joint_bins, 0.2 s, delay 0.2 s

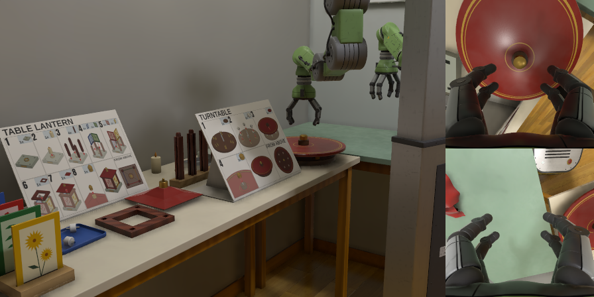R joints 27 -37 90 61 118 151 0, 391 -359 247, 0 0 -100, 0 100 0, 85, tips 18 -54 147, 18 47 147, -18 47 147, -18 -47 147. L joints -26 -5 66 38 136 124 -158, 492 -1 159, -1 1 -100, -77 -64 1, 86, tips 18 54 147, 18 -48 147, -18 -48 147, -18 48 147. Torso joints 829. Base. Camera -1042 1330 514, 83 -51 -22, -53 -85 -2

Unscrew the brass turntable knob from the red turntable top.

128 128 128 128 128 128 128 122 128 133 128 128 128 128 128 128 128 128 128 128 128 129 127 128 129 127 128 110 128 123 128 128 133 128 128 133 128 128 122 128 128 128 128 128
